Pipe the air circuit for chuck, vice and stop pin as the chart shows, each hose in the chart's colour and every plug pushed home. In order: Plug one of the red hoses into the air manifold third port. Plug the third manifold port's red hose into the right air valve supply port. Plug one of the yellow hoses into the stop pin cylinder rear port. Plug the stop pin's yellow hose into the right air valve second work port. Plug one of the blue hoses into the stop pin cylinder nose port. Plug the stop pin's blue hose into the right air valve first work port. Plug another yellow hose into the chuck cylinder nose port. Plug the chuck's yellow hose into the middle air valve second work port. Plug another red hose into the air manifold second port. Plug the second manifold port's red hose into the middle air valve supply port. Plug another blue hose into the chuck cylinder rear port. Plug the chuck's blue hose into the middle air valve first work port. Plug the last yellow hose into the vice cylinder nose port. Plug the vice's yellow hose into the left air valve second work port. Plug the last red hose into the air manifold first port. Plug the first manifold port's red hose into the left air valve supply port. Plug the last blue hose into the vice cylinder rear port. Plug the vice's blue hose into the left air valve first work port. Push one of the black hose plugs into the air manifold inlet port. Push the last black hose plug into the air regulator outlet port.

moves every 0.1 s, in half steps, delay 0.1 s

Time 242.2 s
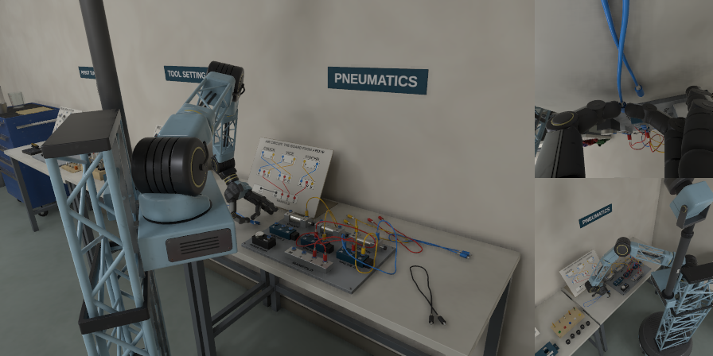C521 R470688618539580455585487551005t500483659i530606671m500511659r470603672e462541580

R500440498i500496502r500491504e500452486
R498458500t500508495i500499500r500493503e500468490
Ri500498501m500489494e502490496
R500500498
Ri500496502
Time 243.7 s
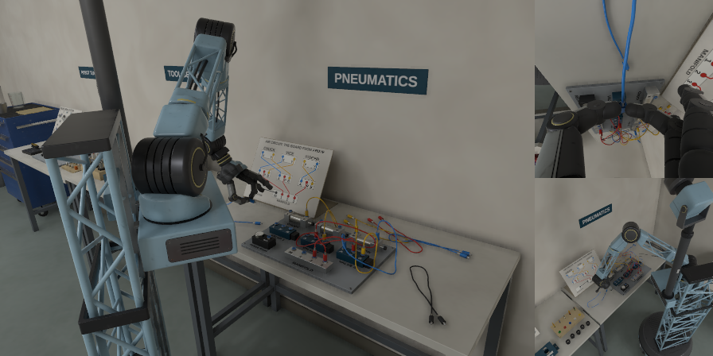C521 R470664617547587490558478579005t500484659i530597676m500512660r470595676e459506565

R504450496516464510500r500499500
R506450496516464512500i500499500e506426442
R506448496516466512500
R506448496516466514500
R506446494516466514500i500499500
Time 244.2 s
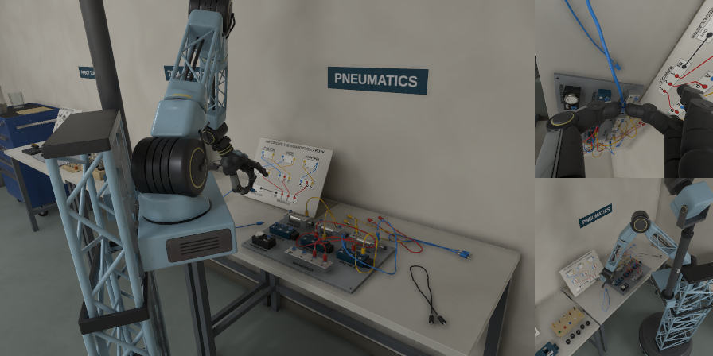C521 R471651617538591516533471590005t500484659i530596676m500512660r470594676e460488551

R508444494516466514500
R508444496516466516500
R510444498516464516500
R516442498516464516500
R518442498514466514500
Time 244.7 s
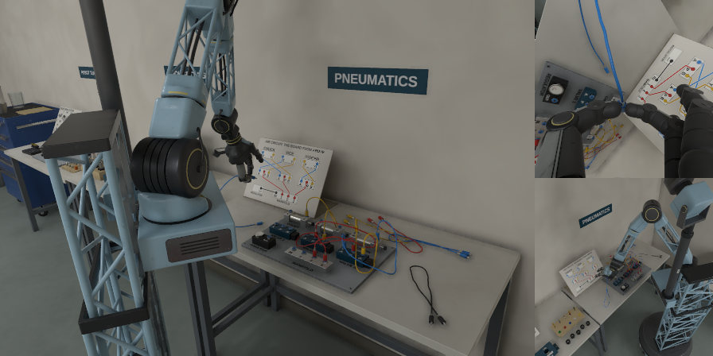C521 R473637617518591538509460591005t500484659i530595676m500512660r470594676e465474533

R520450498512472512500e538470442
R520460500510476510500e548480452
R520466500508478508500e560488454
R526466502508478508500e568494452
R536464502508474508500
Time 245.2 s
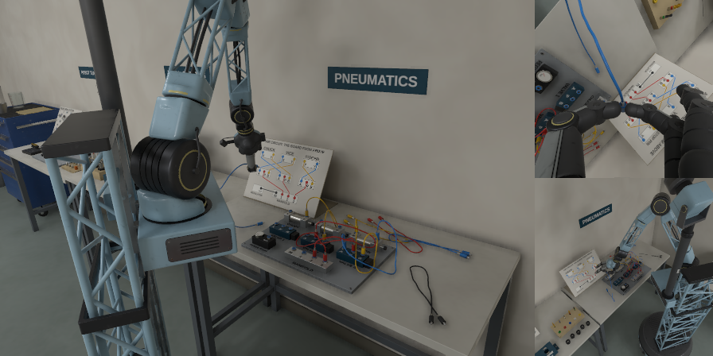C521 R477626617502588548492453588005t500484659i530595676m500512660r470594676e477469520

R544464504508472508500
R556470506506468508500
R568478508504464508500
R578490508500460506500
R578502508498460504500
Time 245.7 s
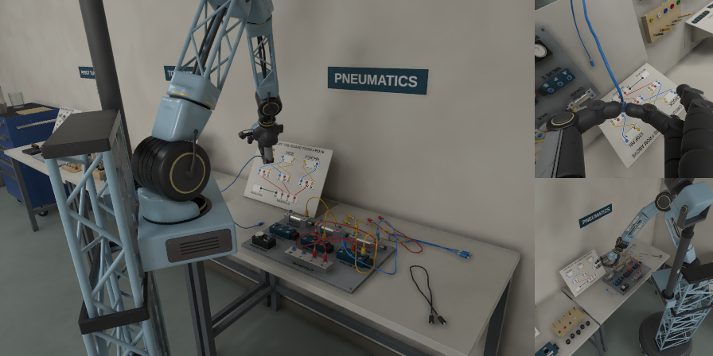C521 R491620618483586549469448580005t500484659i530595676m500512660r470594676e487469514

R570516508494460502500
R562526508490462502500
R550534508488462500500
R540538506486462500500
R532542506484462498500
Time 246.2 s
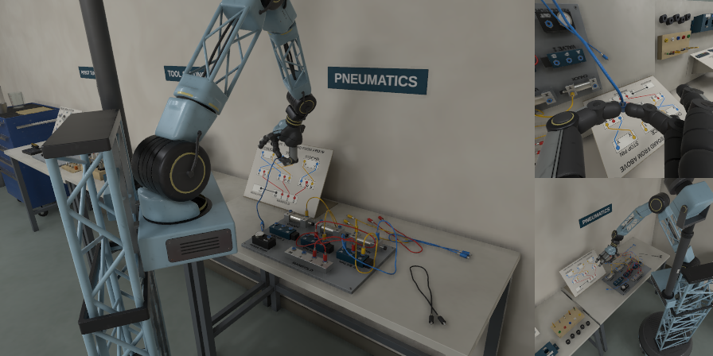C521 R505626619468589533444454569005t500484659i530595676m500512660r470594676e497480524

R524544506484464496500
R516546506482464496500
R510544506482464496500
R508544506480464494500
R504544506480464494500
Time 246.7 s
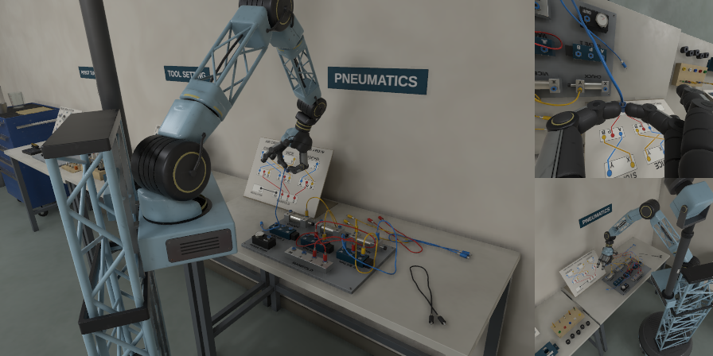C521 R509638619463593508423465553005t500484659i530595676m500512660r470594676e499493538

R502542504478466494500
R502542504478468492500
R500542506478466490500
R500542506478466490500
R500542506476468490500e462562564
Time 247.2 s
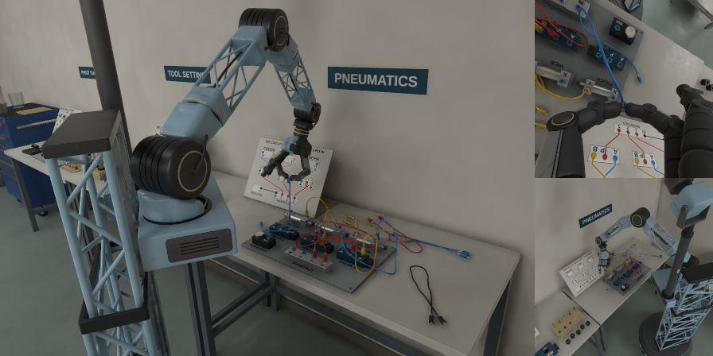C521 R510649620471594480408478533005t500484659i530595676m500512660r470594676e495508553

R500542504474470488500
R496540506474470486500
R496542504474470486500
R498542504474470486500
R498544504472472486500
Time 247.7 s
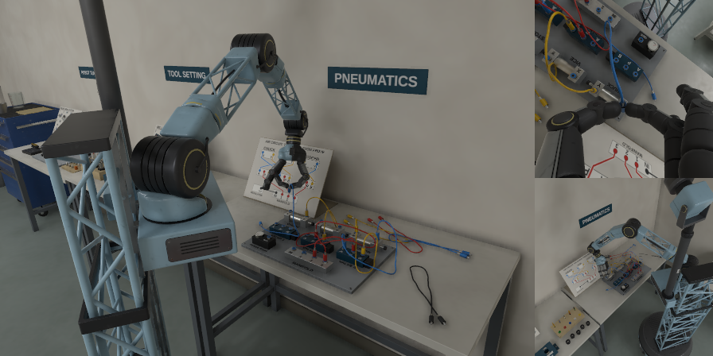C521 R511659620489588454401493511005t500484659i530595676m500512660r470594676e485525568

R496546504476478488500
R496552502480484490500
R500554500488490494500t500516489i500499500m500477485
R500552500
R500534500t500514491i500499501m500481488r500499501
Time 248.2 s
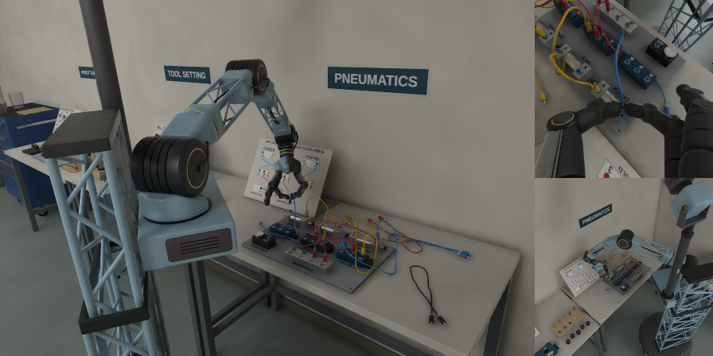C521 R511671621501581441400500498005t500484659i530594676m500512660r470594676e480543576

R500514498t500510493i500497501m500486492r500497502
Rt500509494i500498501m500489494r500498501
Ri500499500r500499500
Ri500502499r500501499
hold
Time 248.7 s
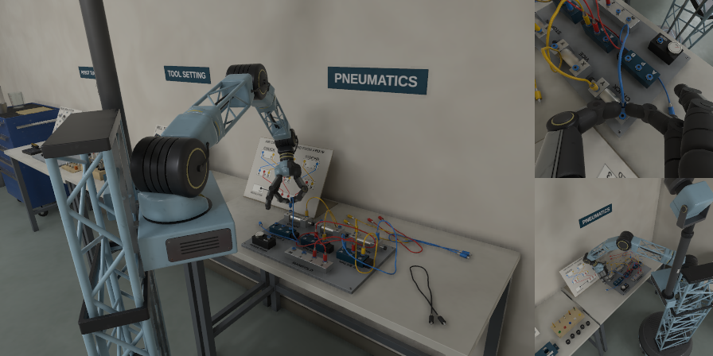C521 R511673620501581441400500498005t500484659i530592677m500512660r470592677e480544576

R500502502
R500512512
R500520516
R500520512
R500514504
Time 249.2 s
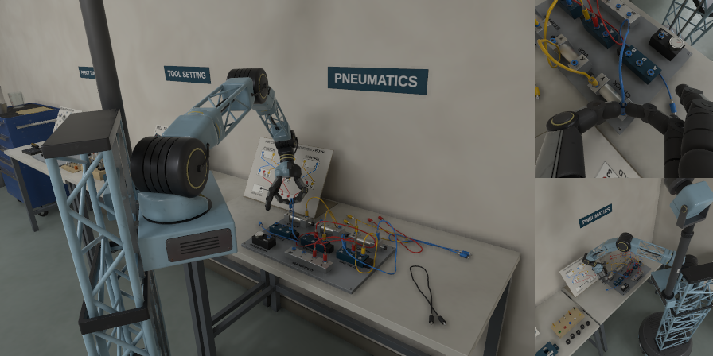C521 R511677623501581441400500498005t500484658i530593676m500512661r470593677e480549577

R500508500
R500508500
R500506502i500501500m500487493r500501500
R498504504t500511494m500484491
R498504506t500512493m500482489
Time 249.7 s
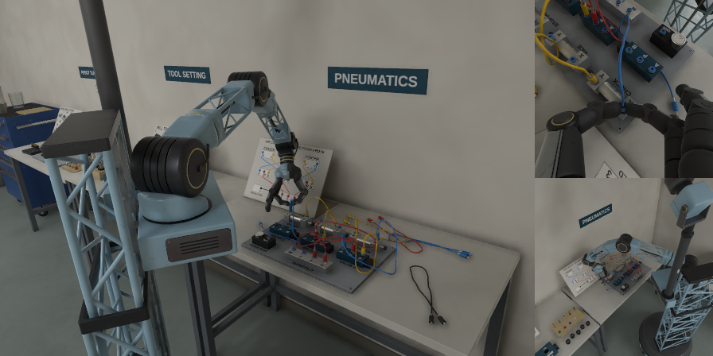C521 R511678623501581441400500498005t500484658i530594676m500512660r470594676e480550578

R498504508t500514492m500480488
R498504508t500515491m500478486
R498504506t500516490m500476484
R500506502m500475483
R500510500
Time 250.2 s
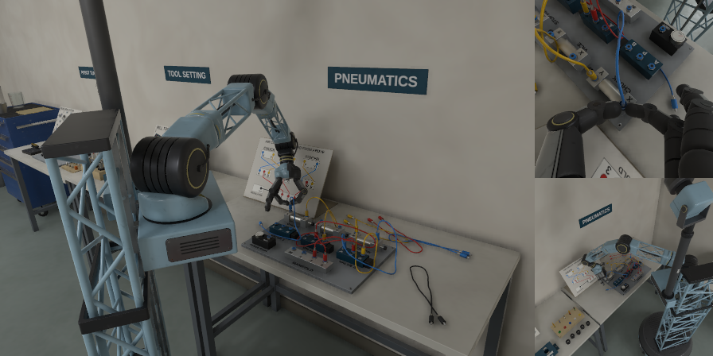C521 R511678625501581441400500499004t500484658i530595676m500512661r470594676e480552578

R500516498
R500518500
R500520498
R500518498
hold
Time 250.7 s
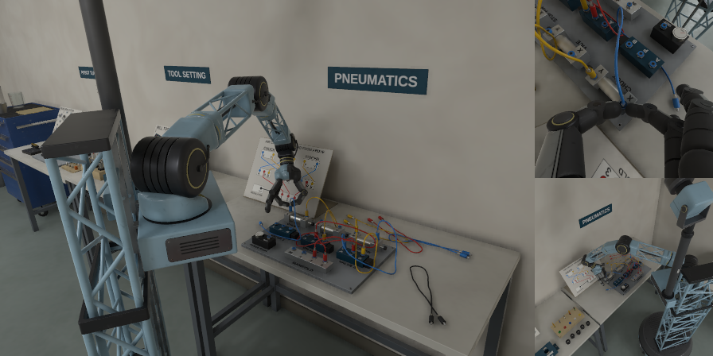C521 R511680625501581441400500499005t500484658i530595676m500512660r470594676e480554578

hold
hold
hold
R500504498
R500500500
R500498500
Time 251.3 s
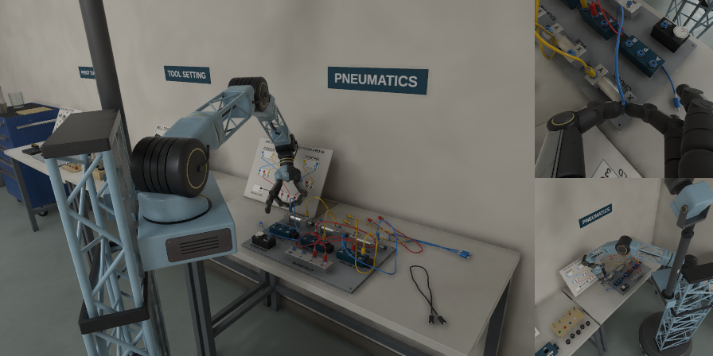C521 R511680625501581441400500498004t500484659i530595676m500512661r470594676e480555578

R500496500
Rt500513492i500499501m500480487r500499500
Rt500510494i500498501m500484490r500498501
Rt500512492m500482488r500499500
Rt500513491i500499500m500479486
Rt500515490i500501499m500477484r500501500
R500500498t500516489m500475482
R500504498t500517489r500501500
R502506500t500509495m500486492
R502504500t500500501i500499501m500499500r500499500
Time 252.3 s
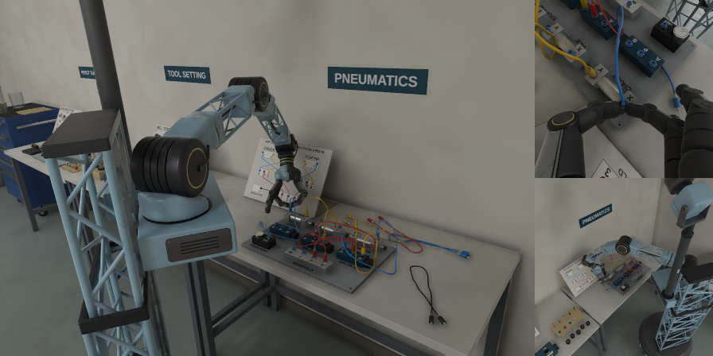C521 R511680625501581441400500498004t500484659i530594676m500512661r470594677e480555578

R504502498t500499500m500501500
hold
R502494502t500498500m500501500
R500480508t500498500m500501500
R500460516t500495500i500502499m500505500r500502499e490482498
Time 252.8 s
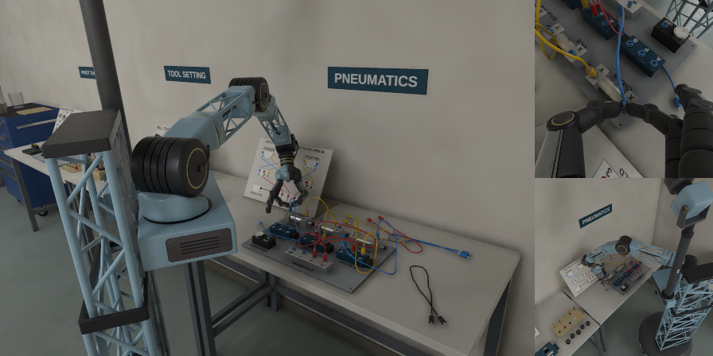C521 R511679626501581441400500498008t500483659i530593677m500514661r470593677e480554578

R500440520t500494499i500516491m500507499r500516492e488476500
R502430518t500496499i500517491r500517491
R510430510i500517490m500503499r500517490
R514448502i500516490r500516489
R508474498i500514490r500514490
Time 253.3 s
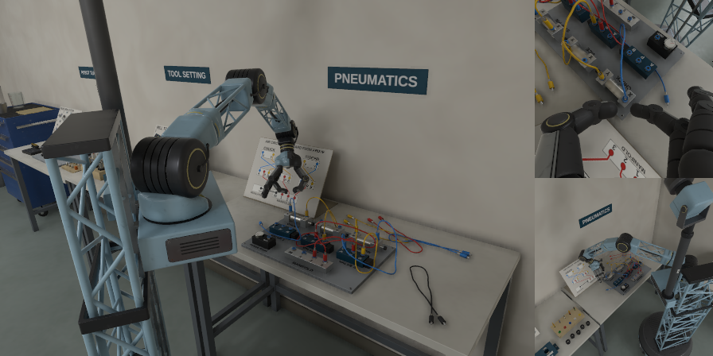C521 R513664629501581442400500498019t500478658i530613666m500520660r470613666e479546577

R500494498i500511491r500511491
hold
Ri500504496r500502498
R502494500502500500500t500499500m500501500r500505496
R506466506506500500500i500505496r500505496
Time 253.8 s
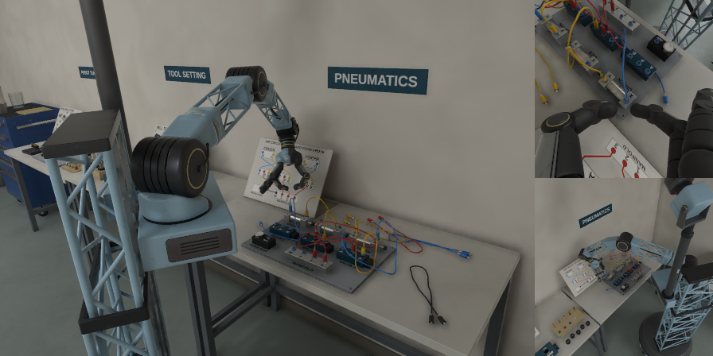C521 R513663629501581442400500498019t500478658i530620661m500520660r470621660e479546577

R508434508512500500500i500505496
R498426502520500502500
R480440492526502504500
R464456486530502504500
R450470480534502504500
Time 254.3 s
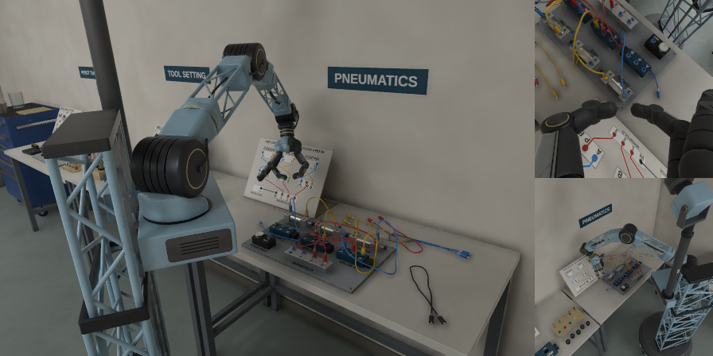C521 R510649630499590457400499499020t500477658i530624658m500521660r470623658e479522569

R434482474538502504500
R424490472540502506500e480388438
R422496472540500506500
R422506472540498506500
R426518470542496506500
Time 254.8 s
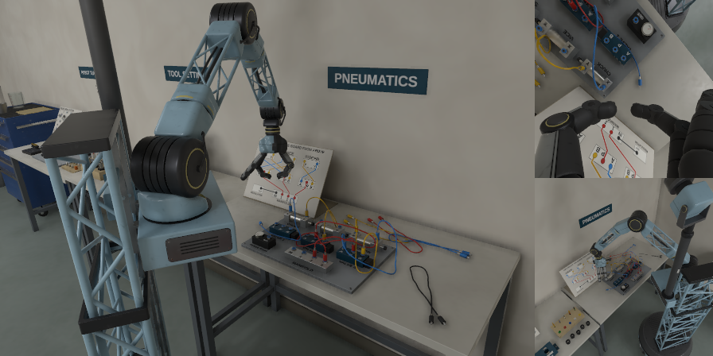C521 R492648624496599489400496499021t500477658i530623658m500521660r470623658e474496554

R434536472542494508500
R446554476542494508500
R464570484542494508500
R480578488540494510500
R492580490540494510500
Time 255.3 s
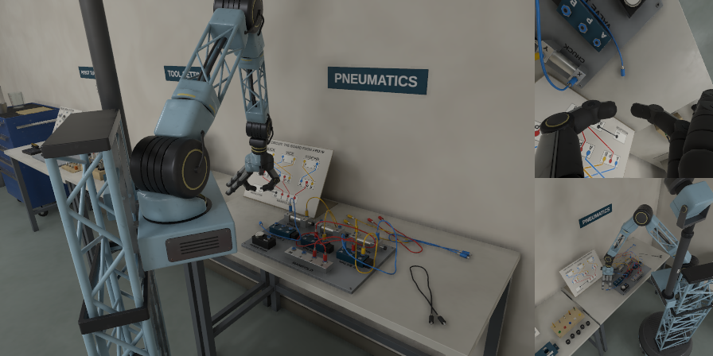C521 R479662620491597523401493492021t500477658i530623658m500521660r470623658e485493547

R498578492538496510500
R496578494536496508500
R496580496532496508500e628606488
R498558498522496506500
R502528500
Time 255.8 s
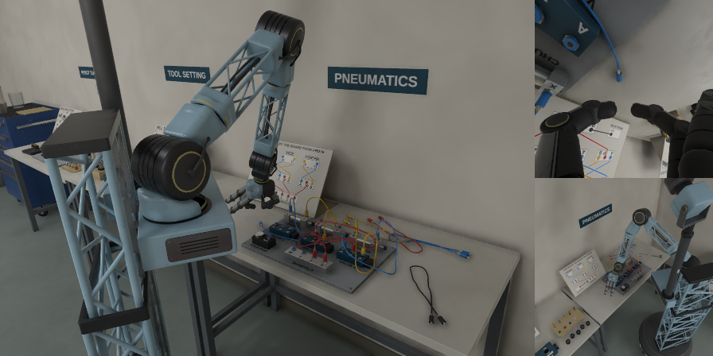C521 R478680619485587547401490487021t500477658i530623658m500521660r470623658e511513546

hold
hold
hold
hold
R502520498
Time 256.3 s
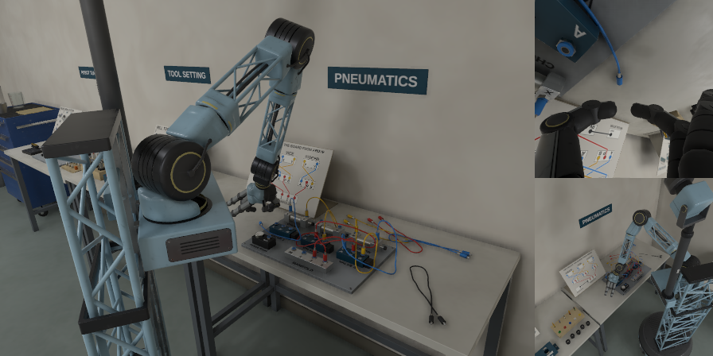C521 R478680619484586549401490486021t500477658i530623658m500521660r470623658e514515545

R504538496500498500500
R506550494
R506546494500498500500
R502542494
R502536498
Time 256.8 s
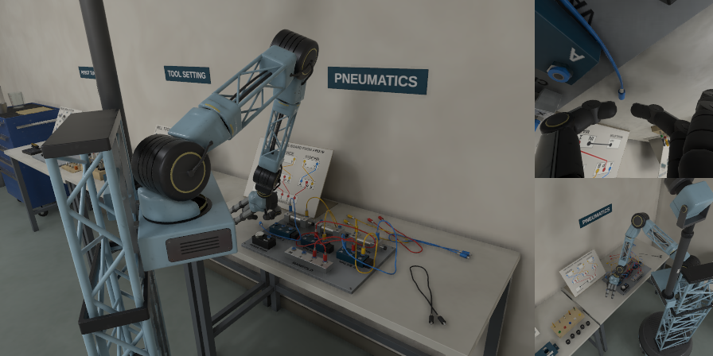C521 R479691618484586548402490485021t500477658i530623658m500521660r470623658e517525548

R500528500
R500520498
R500512498
R500508500
hold
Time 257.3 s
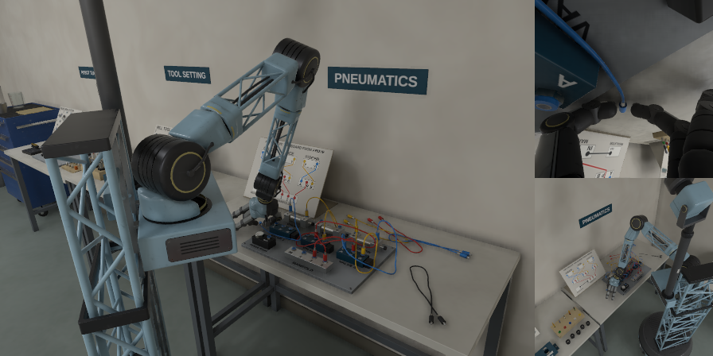C521 R479695618484586548402490485020t500477658i530623658m500521660r470623658e517529550

hold
hold
R504504498
R504506498
R502506498
R502506498t500498501
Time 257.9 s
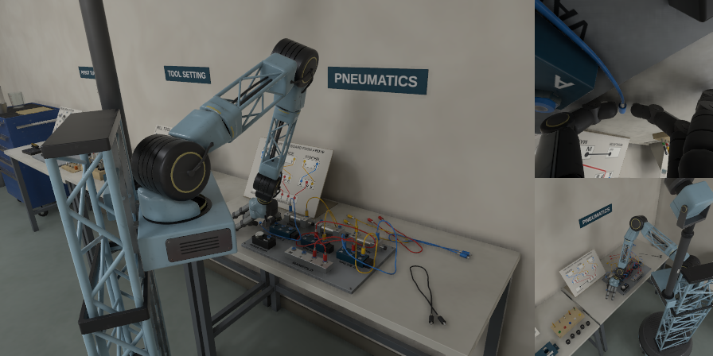C521 R479696619484586548402491484020t500478657i530623658m500521660r470623658e516529551

hold
hold
Rt500501501m500498500
Rt500505501m500495500
hold
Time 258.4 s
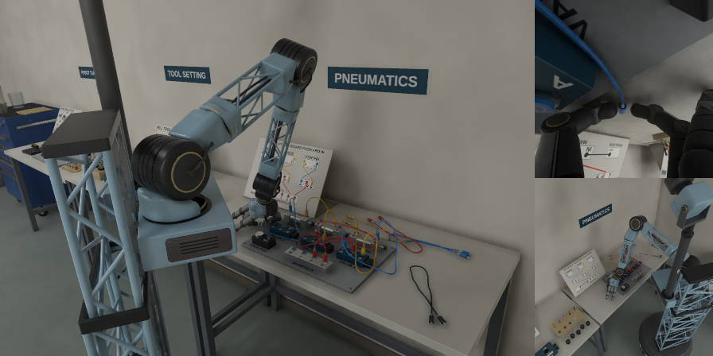C521 R479696619485586548402491484017t500479658i530623658m500519660r470623658e516529551

Rt500504500m500495500
Rt500503500m500495500
Rt500503500m500495500
Rt500498500m500499500
Rt500501499i500499500m500496497r500500499
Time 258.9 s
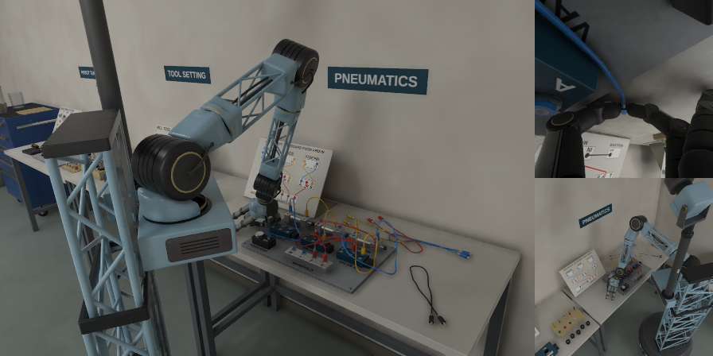C521 R479696618484586548402490485008t500483658i530623658m500514661r470623658e517529550

Ri500499501r500499501
R502496498t500503499i500498501m500494497r500498501
R502488498i500499500m500495498
R502480500i500499501r500499500
R500472500i500495504m500495498r500495504
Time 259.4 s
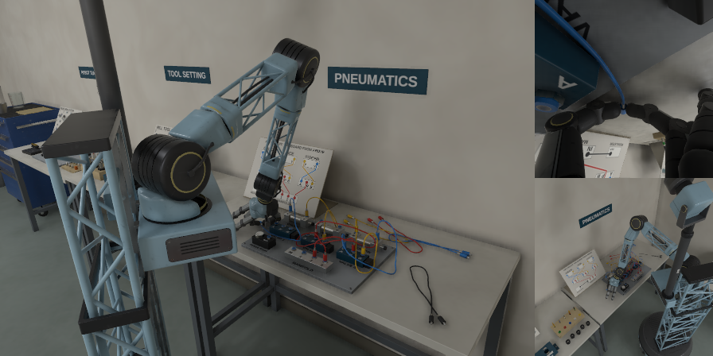C521 R479694618484586548402490485007t500483657i530620660m500513660r470620660e517528549

R500462500t500504498i500493505m500494497r500494505e502470482
R500454498i500494505m500493497r500493505e500462478
R500444500t500505498i500493505r500492505
R500442500i500492505m500492497r500492505
R500458500t500506497i500496503m500491496r500493505
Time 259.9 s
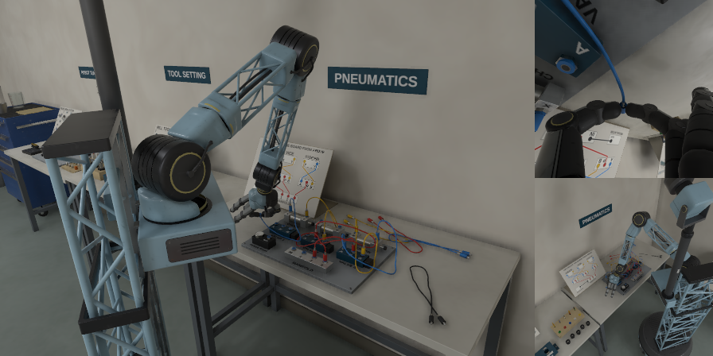C521 R479682618484586548402490485005t500484658i530610668m500512660r470610668e516517544

Ri500495503m500490495r500494504
Rt500507496i500494504m500489494r500492504
Rt500508496i500495503r500492504
Ri500495503r500492504
R500494500
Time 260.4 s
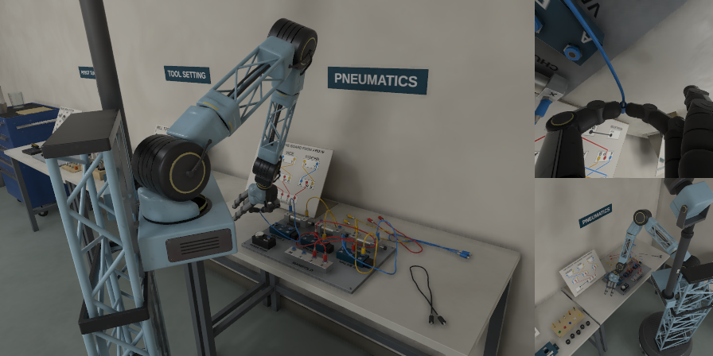C521 R479680618484586548402490485005t500484658i530604672m500512660r470599674e515515543

R502464498490500498500
R504428498480500496500i500498501r500497501
R506402496472498492500t500508495i500498501m500487492r500498501
R508396494466498492500t500510494m500484491
R516394488462498492500t500511494m500483490e378400488
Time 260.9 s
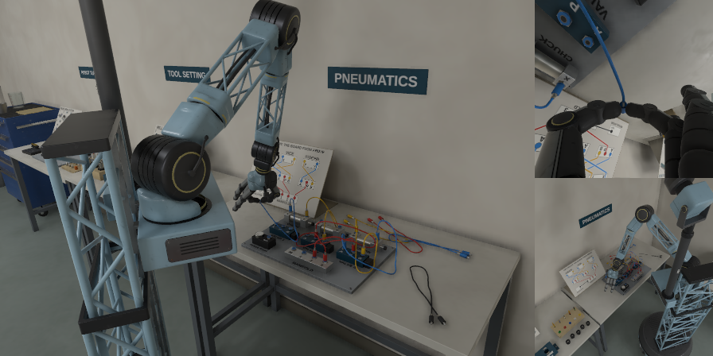C521 R481664617486593533402491485005t500484658i530601674m500512660r470595676e499496541

R526394478460498490500t500512493m500482489r500501499e386414484
R540406462460498490500i500500499r500503499e410436484
R560428444458500490500t500513492i500501499m500481488r500504498
R572454430458500490500i500500499m500480488
R578472426458500490500i500499500m500479487
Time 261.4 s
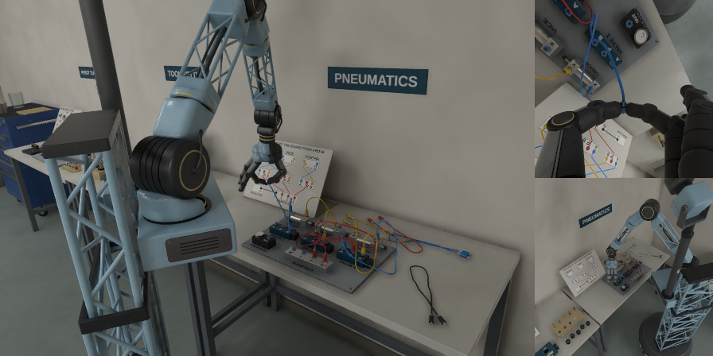C521 R492644605493600501401493486005t500484658i530601674m500512660r470598674e481482537

R578486422458500490500
R582496422458502490500t500514491i500498501m500478486
R582506420458502490500m500477485r500499501
R582512420458500490500t500515490i500498501r500498501e502538538
R578526424458500490500
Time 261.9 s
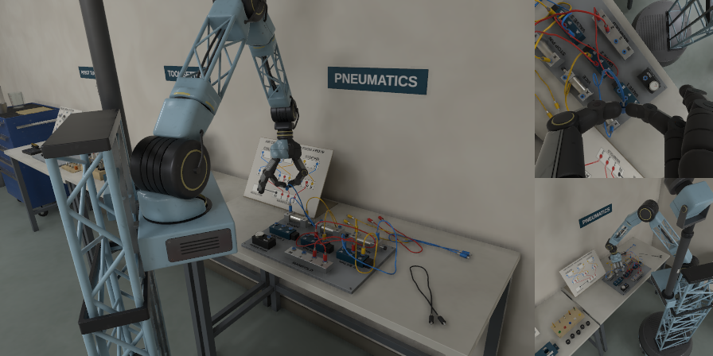C521 R512643585500595468401496488005t500484658i530598674m500512661r470598675e482486542

R572544430458500490500t500516490i500497501m500476484r500497501
R558566444460500490500
R538582464464500490500
R520590482466500490500
R510590492474500492500
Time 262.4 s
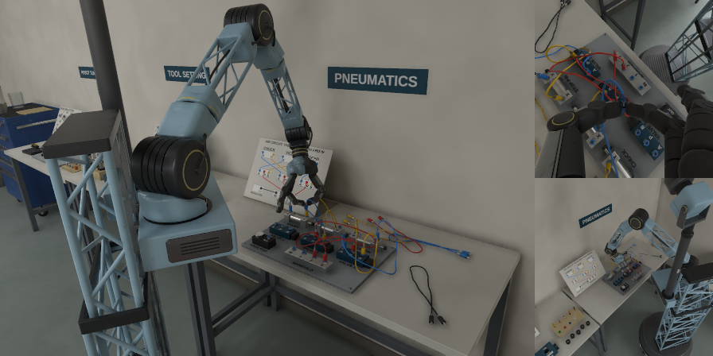C521 R524659573505580440401499490005t500485658i530595675m500512661r470595676e486508558

R506584494482500496500
R502568496t500514491i500499501m500478486r500499501
R500550496498498498500t500511493i500497502m500483490r500496502
R500526500t500508494i500496502m500487492
Ri500498501r500498501
